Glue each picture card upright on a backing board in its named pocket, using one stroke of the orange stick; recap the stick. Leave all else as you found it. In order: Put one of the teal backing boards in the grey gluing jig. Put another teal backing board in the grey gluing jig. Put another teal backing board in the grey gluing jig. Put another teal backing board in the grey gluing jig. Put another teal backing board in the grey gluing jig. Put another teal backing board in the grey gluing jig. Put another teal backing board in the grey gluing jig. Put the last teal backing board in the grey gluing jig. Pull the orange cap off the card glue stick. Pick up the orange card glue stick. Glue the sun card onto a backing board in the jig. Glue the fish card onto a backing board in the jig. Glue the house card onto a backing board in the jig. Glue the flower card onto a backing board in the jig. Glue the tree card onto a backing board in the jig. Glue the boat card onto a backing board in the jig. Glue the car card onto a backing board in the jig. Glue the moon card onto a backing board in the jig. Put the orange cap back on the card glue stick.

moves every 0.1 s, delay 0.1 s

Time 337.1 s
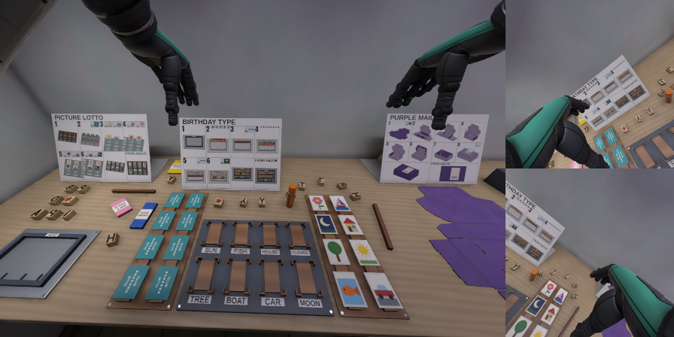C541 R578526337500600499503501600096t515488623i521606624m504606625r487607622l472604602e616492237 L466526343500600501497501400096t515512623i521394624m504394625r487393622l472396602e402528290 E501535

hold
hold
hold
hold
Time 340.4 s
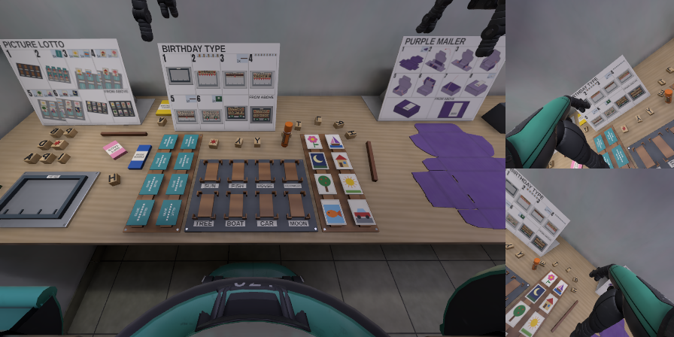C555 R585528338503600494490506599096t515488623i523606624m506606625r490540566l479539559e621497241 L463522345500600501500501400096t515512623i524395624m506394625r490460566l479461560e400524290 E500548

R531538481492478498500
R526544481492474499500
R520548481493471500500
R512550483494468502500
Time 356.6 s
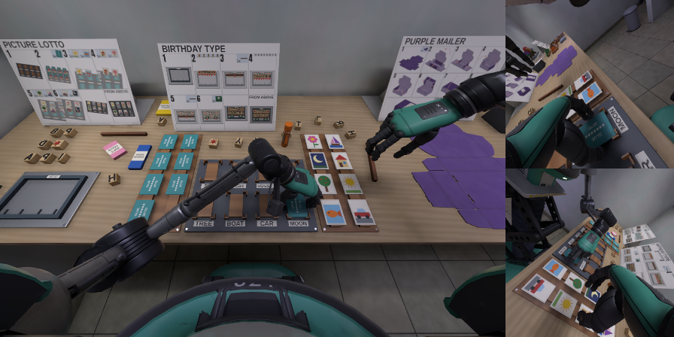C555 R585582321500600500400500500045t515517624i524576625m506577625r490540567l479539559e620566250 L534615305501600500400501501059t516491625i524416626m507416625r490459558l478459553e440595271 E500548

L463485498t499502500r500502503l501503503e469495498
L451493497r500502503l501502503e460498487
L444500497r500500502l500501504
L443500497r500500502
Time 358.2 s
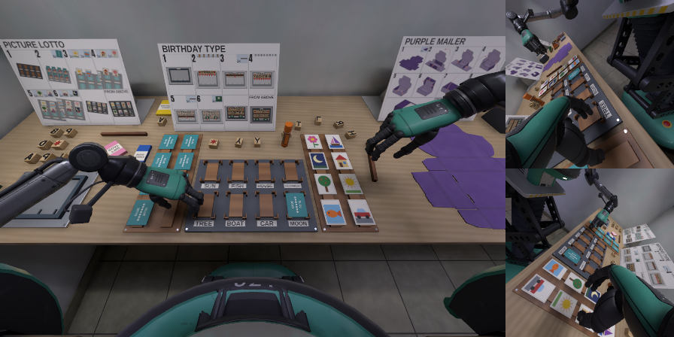C555 R585582321500600500400500500045t515517624i524576625m506577625r490540567l479539559e620566250 L451610300501600501400501500065t515493625i524413626m507413625r490460566l479461559e380562236 E500548

L444501497
L445501497
L452501497
L463503497
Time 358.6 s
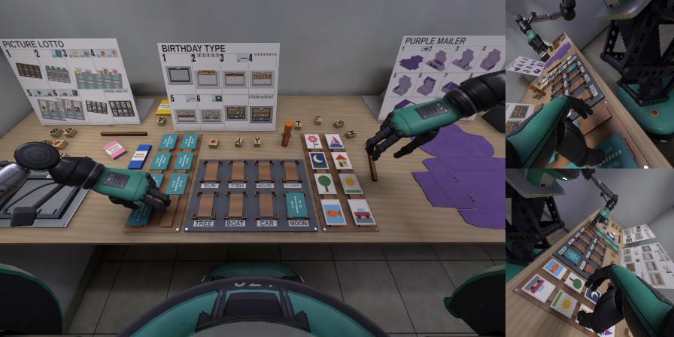C555 R585582321500600500400500500045t515517624i524576625m506577625r490540567l479539559e620566250 L429609299501600501400501500065t515493625i524413626m507413625r490460566l479461559e379560224 E500548

L478505498
L489506499499499501500
hold
hold
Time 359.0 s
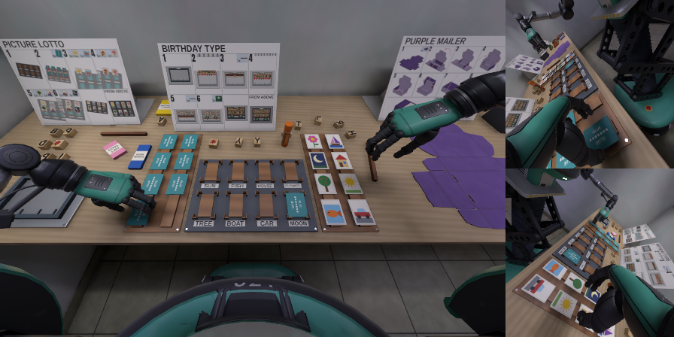C555 R585582321500600500400500500045t515517624i524576625m506577625r490540567l479539559e620566250 L421611298501600500400501500065t515493625i524413626m507413625r490460566l479461559e381561221 E500548

L500500500
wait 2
L500507501501500500500
L500513502
L500515502
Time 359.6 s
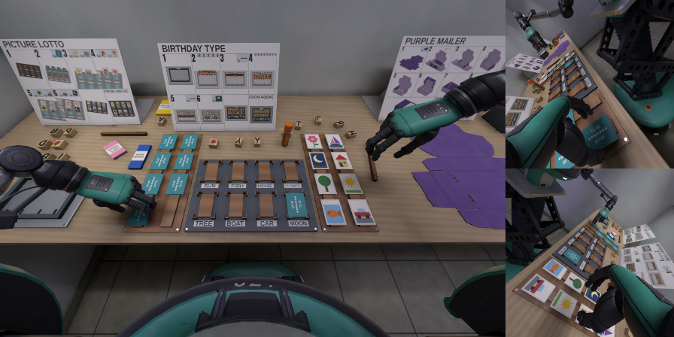C555 R585582321500600500400500500045t515517624i524576625m506577625r490540567l479539559e620566250 L421613299501600500400501500065t515493625i524413626m507413625r490460566l479461559e381562221 E500548

L500513501e499498502
L500510500
L500506499
L500503500
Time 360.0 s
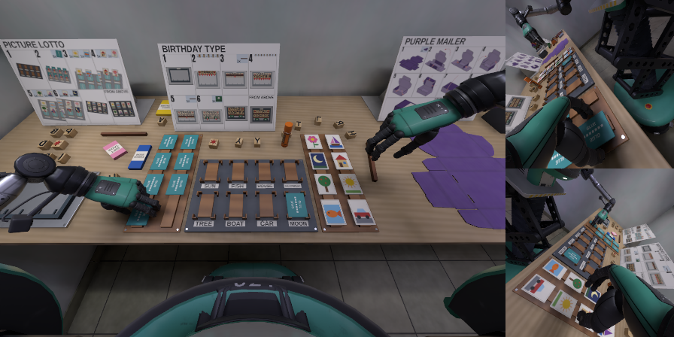C555 R585582321500600500400500500045t515517624i524576625m506577625r490540567l479539559e620566250 L421618299501600501400501500065t515493625i524413626m507413625r490460566l479461559e381562221 E500548

L500501500
hold
hold
Lt500496500i500504500m500505500
hold
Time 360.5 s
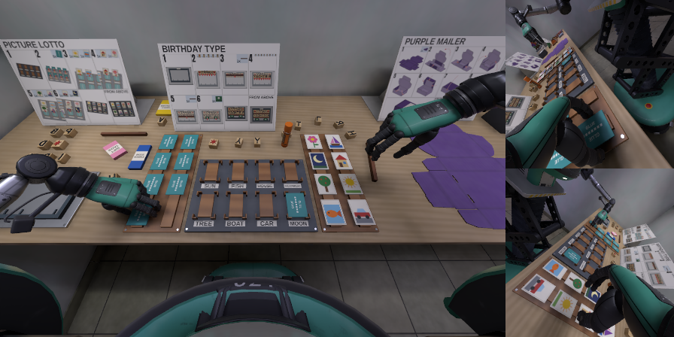C555 R585582321500600500400500500045t515517624i524576625m506577625r490540567l479539559e620566250 L420619299501600501400501500065t515493625i524414626m507413625r490460566l479461559e381562221 E500548

Lt500496500m500505500
Lt500496500i500504500m500505500
Lt500496500i500505500m500505500
Lt500496500m500505500
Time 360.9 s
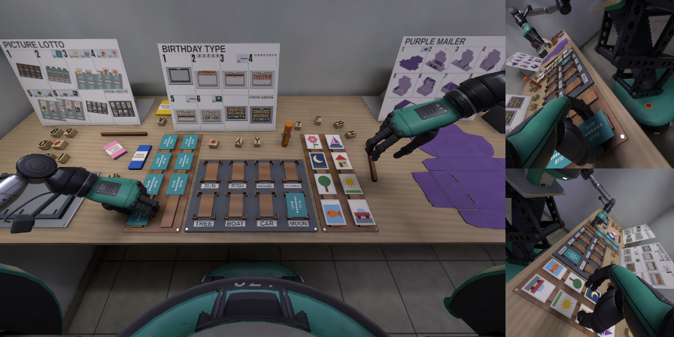C555 R585582321500600500400500500045t515517624i524576625m506577625r490540567l479539559e620566250 L421619299501600501400501500055t515489625i524419626m507419625r490460566l479461559e381562221 E500548

Lt500501500i500505500m499500500
Lt500496500i500502500m500502500
Lt500493499i499502499m500503499r500500497l500500498
Lt501491499
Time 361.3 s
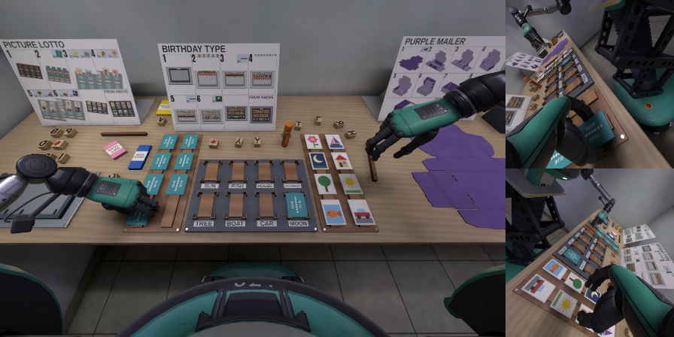C555 R585582321500600500400500500045t515517624i524576625m506577625r490540567l479539559e620566250 L421619299501600501400501500053t515490625i524421626m506421626r490460566l479461559e381562221 E500548

L500496500i499503499m500504499r500500497l501500497
L500490500i500504500r500500497
L505483500r500500497l501500498
L515478501t500493500l500500498
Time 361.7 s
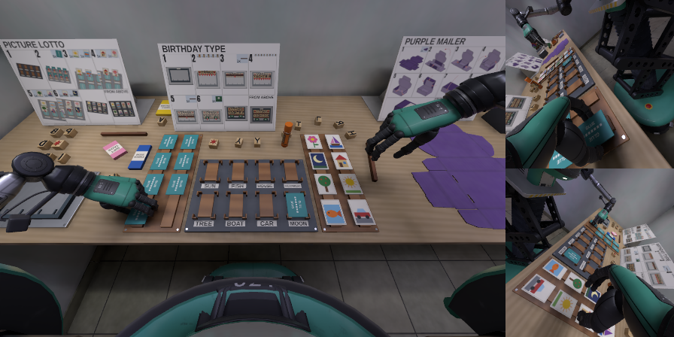C555 R585582321500600500400500500045t515517624i524576625m506577625r490540567l479539559e620566250 L421616299501600501400501500052t515488624i524421625m507421625r490460562l479461556e381562221 E500548

L529480502
L544488503r500499498l500499498
L554497503e492487526
L558500503e493488532
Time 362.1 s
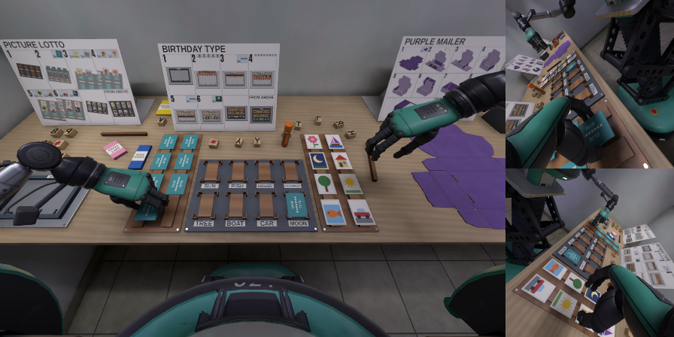C555 R585582321500600500400500500045t515517624i524576625m506577625r490540567l479539559e620566250 L434610300500600501400500500052t515488625i524421625m507421625r490460560l479460554e379560225 E500548

L557500503e500502533
L557499504r499498499l500499499e511525530
L558499504e521541529
L559499504
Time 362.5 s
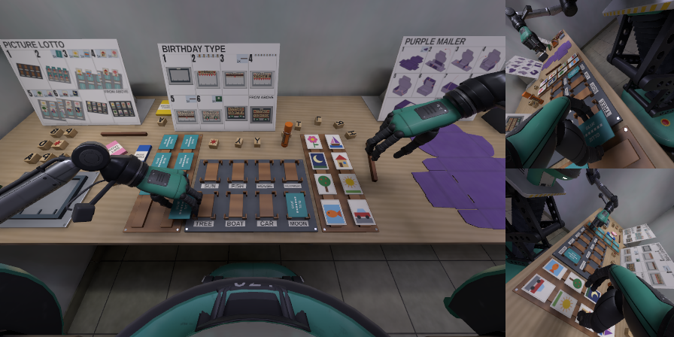C555 R585582321500600500400500500045t515517624i524576625m506577625r490540567l479539559e620566250 L456610301500600500400500500052t515488625i524421625m507421625r490459558l479459553e379561237 E500548

L559500503
L559499504
L558499503
L557499503
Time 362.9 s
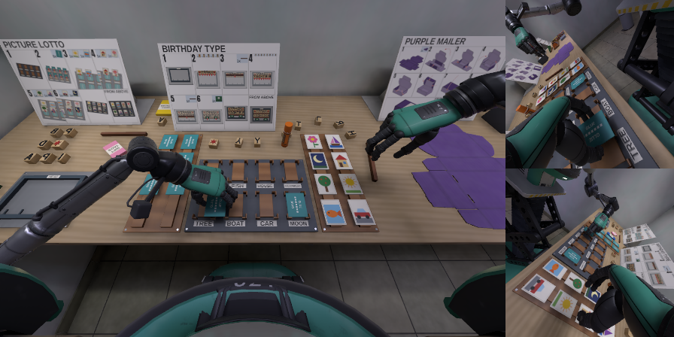C555 R585582321500600500400500500045t515517624i524576625m506577625r490540567l479539559e620566250 L480610303500600500400500500052t515488625i524421625m507421625r490458558l478459553e392578250 E500548

L557499503
L557499504
L552501503
L542503502
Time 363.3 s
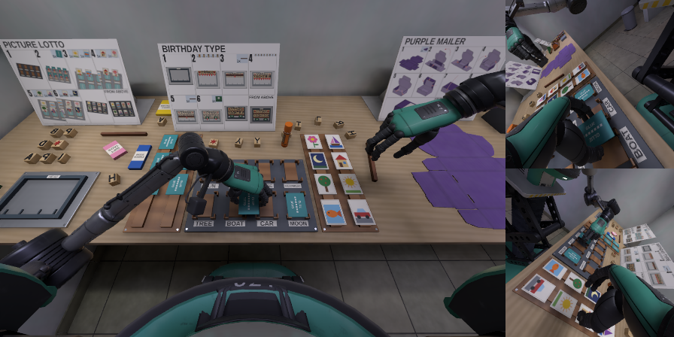C555 R585582321500600500400500500045t515517624i524576625m506577625r490540567l479539559e620566250 L502610304500600500400500500052t515488625i524421625m507421625r490458558l478459553e409588263 E500548

L527506501
L513507501
L503506500
L500503500
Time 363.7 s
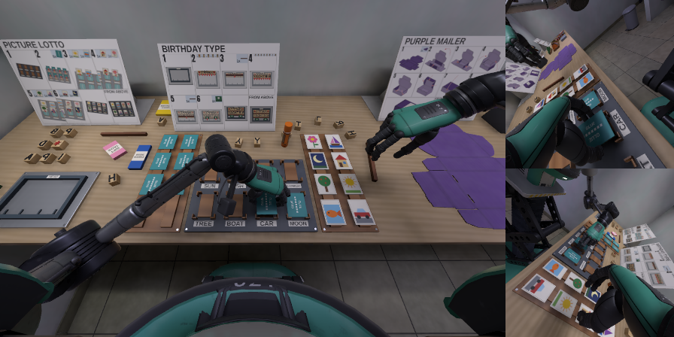C555 R585582321500600500400500500045t515517624i524576625m506577625r490540567l479539559e620566250 L512613304500600501400500500052t515488625i524421625m507421625r490458558l478459553e419591267 E500548

hold
hold
hold
hold
L500505500500501499500
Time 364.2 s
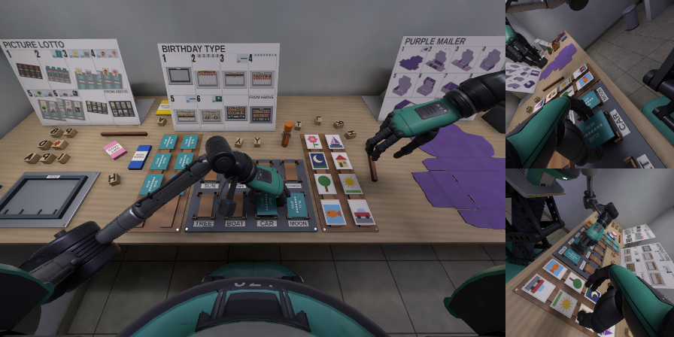C555 R585582321500600500400500500045t515517624i524576625m506577625r490540567l479539559e620566250 L512613304500600501400501500052t515488625i524421625m507421625r490458558l478459553e419591267 E500548

L500510500
L500512500500501500500
L500509500
L500507500
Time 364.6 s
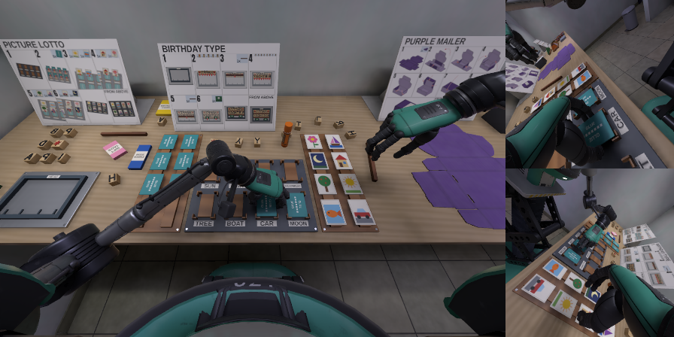C555 R585582321500600500400500500045t515517624i524576625m506577625r490540567l479539559e620566250 L512617305501600501400501501052t515488625i524421625m507421625r490458558l478459553e419591266 E500548

L500505500
hold
hold
Lt499495500i500502500m499503500
L500499500t500498500i500501500m500501500
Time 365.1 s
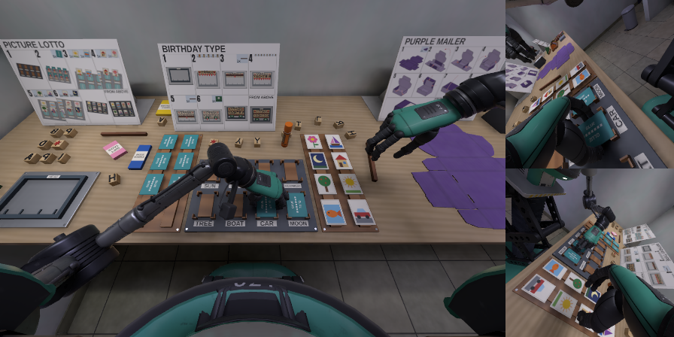C555 R585582321500600500400500500045t515517624i524576625m506577625r490540567l479539559e620566250 L512618305501600501400501501052t515488625i524421625m507421625r490458558l478459553e419592265 E500548

Lt500501500i500499500m500499500
L500498500t500501500i500499500
L500493500t500502500i500498500m500498500
L498487500t500503500i500497500m500497500
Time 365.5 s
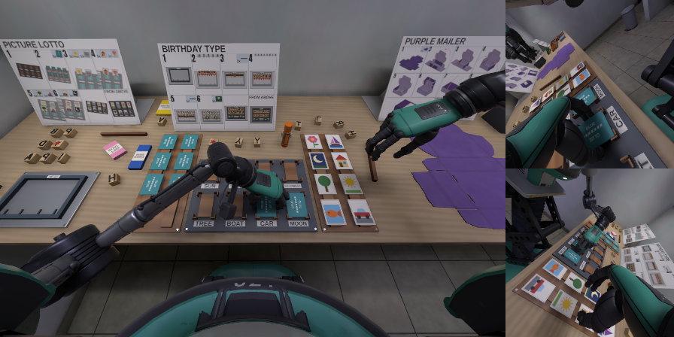C555 R585582321500600500400500500045t515517624i524576625m506577625r490540567l479539559e620566250 L512618305501600501400501501055t515490625i524420626m506420625r490458558l478459553e419592266 E500548

L489481502t500505500i500494500m500493500r500500501l500500501e496497502
L477479505t500503500r500500502
L461485510t500501500i500496500m500496500l501503503
L449493513r500502504l501502504
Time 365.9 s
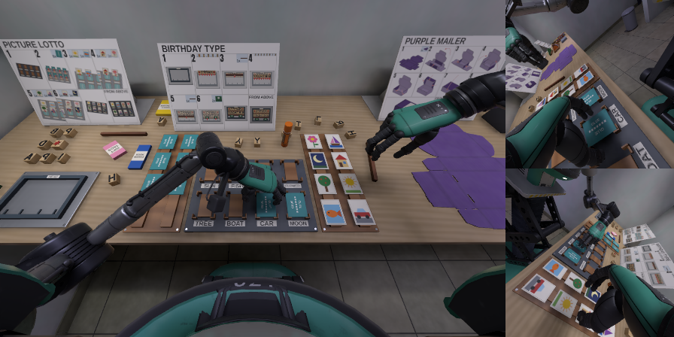C555 R585582321500600500400500500045t515517624i524576625m506577625r490540567l479539559e619566250 L506610306501600501400501501065t515494625i524414626m506413625r490458559l478459554e416590266 E500548

L442499514r500502504l500501503
L441500514r500502504l500500502
L442501515r500500502l500500502
L442501515r500500502
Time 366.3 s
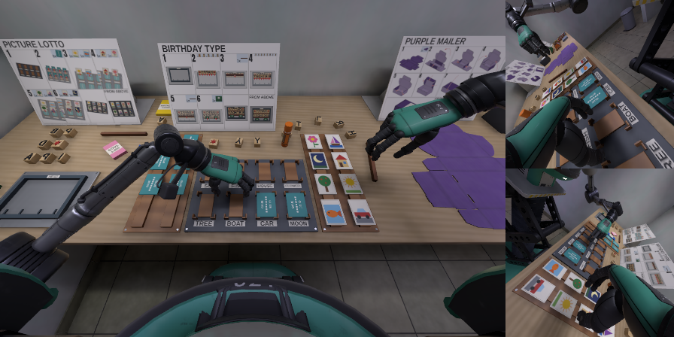C555 R585582321500600500400500500045t515517624i524576625m506577625r490540567l479539559e620566250 L484610312502600501400502501065t515493625i524413626m506413625r490460564l478461557e402584260 E500548

L442500515r500500502l501500502
L442500514
L442500514r500500501
L444500514500499500500
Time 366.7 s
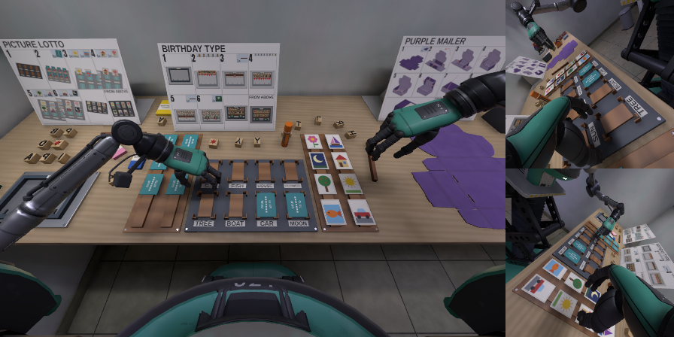C555 R585582321500600500400500500045t515517624i524576625m506577625r490540567l479539559e620566250 L461610317502600501400502501065t515493625i524413626m506413625r490460566l479461559e391575253 E500548

L452501512
L463502509
L478504505499500501500
L489505503
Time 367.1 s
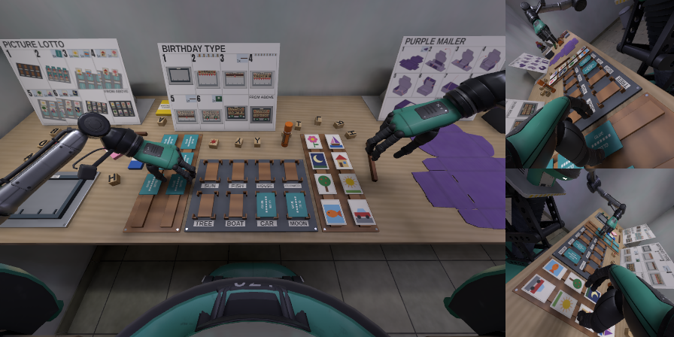C555 R585582321500600500400500500045t515517624i524576625m506577625r490540567l479539559e620566250 L443610322502600501400502500065t515493625i524413626m506413625r490460566l479461559e385569249 E500548

L497504501
hold
hold
hold
hold
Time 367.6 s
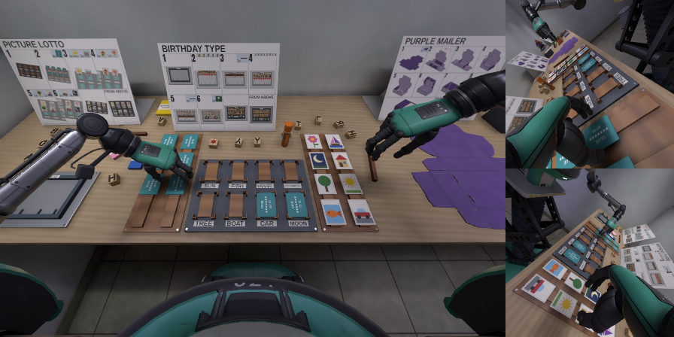C555 R585582321500600500400500500045t515517624i524576625m506577625r490540567l479539559e620566250 L441612322501600500400501500065t515493625i524413626m506413625r490460566l479461559e385569249 E500548

L500506500
L500513500500500501500
L500516500
L500513500
L500509500
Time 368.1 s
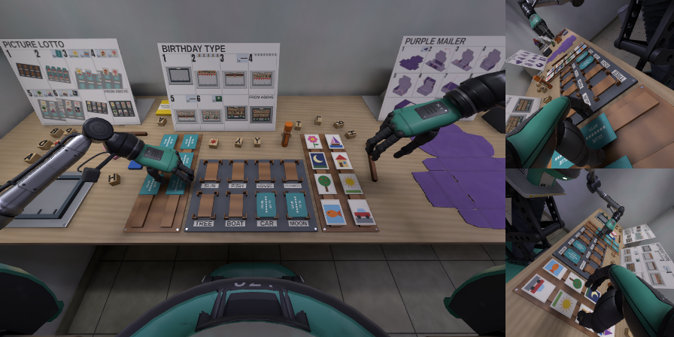C555 R585582321500600500400500500045t515517624i524576625m506577625r490540567l479539559e620566250 L441616322500600500400500500065t515493625i524413626m506413625r490460566l479461559e386570249 E500548

L500506500
L500503500
hold
hold
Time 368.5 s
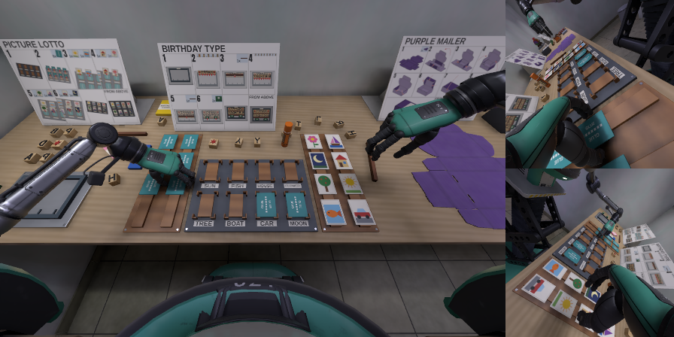C555 R585582321500600500400500500045t515517624i524576625m506577625r490540567l479539559e620566250 L441618322500600500400500500065t515493625i524413626m506413625r490460566l479461559e386571248 E500548

hold
Lt500496500i500504500m500505500
hold
Lt500496500i500504500m500505500
Lt500496500i500505500m500505500
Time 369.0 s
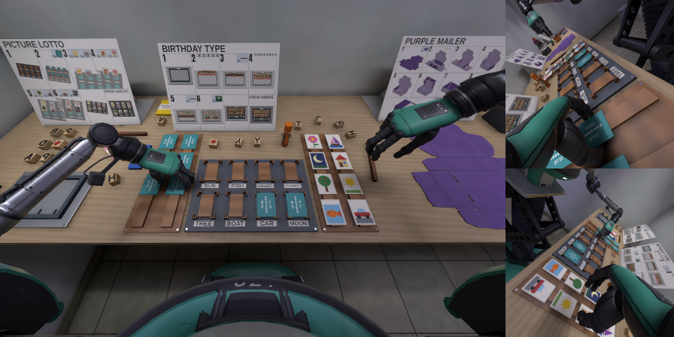C555 R585582321500600500400500500045t515517624i524576625m506577625r490540567l479539559e620566250 L441619322500600500400500500058t515490625i524417626m506417626r490460566l479461559e386571248 E500548

Lt500496500i500505500m500505500
Lt500496500i500505500m500505500
Lt500501500i500501500m500501500
Lt500495499i500502499m500502499r500500499l500500499
Lt500493500m500503499r500500497l500500497
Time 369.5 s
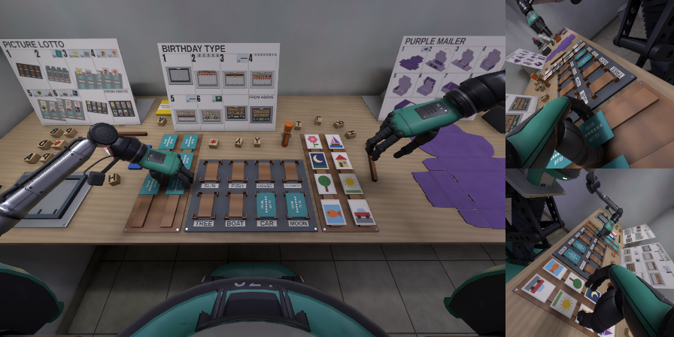C555 R585582321500600500400500500045t515517624i524576625m506577625r490540567l479539559e620566250 L441619322500600500400500500054t515489625i524421626m506421626r490460566l479461559e386571248 E500548

Lt500492500i499503500
L500497500m500504499r500500497
L500491500r500500497l501499498
L504483499l501499498
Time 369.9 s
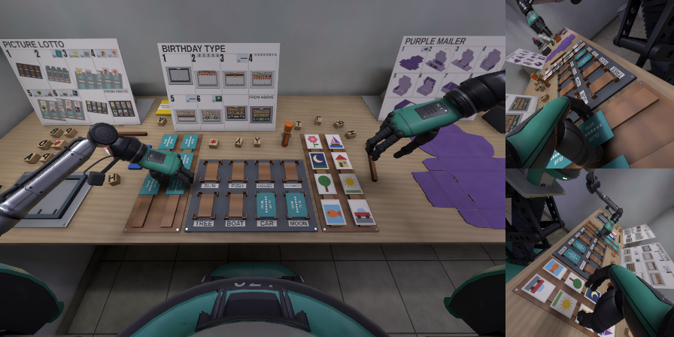C555 R585582321500600500400500500045t515517624i524576625m506577625r490540567l479539559e620566250 L441618322500600500400500500052t515488625i524421625m506421625r490460563l479461557e386571248 E500548

L511478496
L523480491t500493499r500499498l500500498
L536488486
L546496483
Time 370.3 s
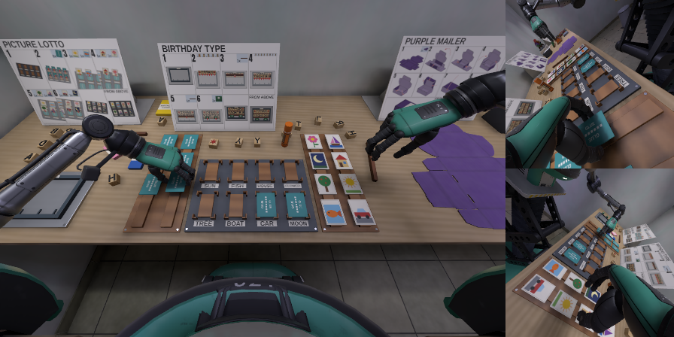C555 R585582321500600500400500500045t515517624i524576625m506577625r490540567l479539559e620566250 L445611321500600500400500500052t515488625i523421626m506421625r490460561l479460555e386569249 E500548

L550499482r500499499l500499499
L550500481
L549500481
L549499481
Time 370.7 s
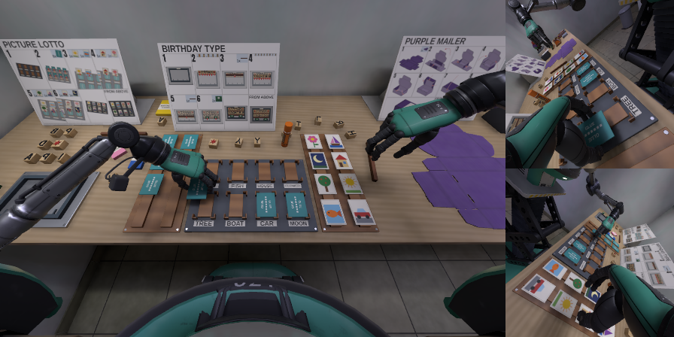C555 R585582321500600500400500500045t515517624i524576625m506577625r490540567l479539559e620566250 L464610314500600500400500500052t515488624i523421626m506421625r490459559l478459553e390575252 E500548

L549499482
L545500484
L536503487
L523506491
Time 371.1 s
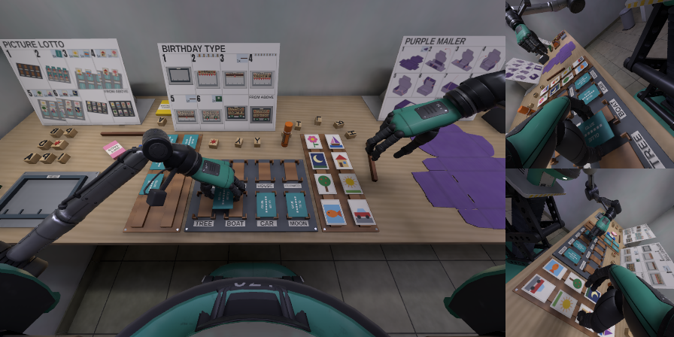C555 R585582321500600500400500500045t515517624i524576625m506577625r490540567l479539559e620566250 L483610307500600500400500500052t515488624i523421626m506421625r490459559l478459553e398582257 E500548

L511507495
L503506498e503505495
hold
hold
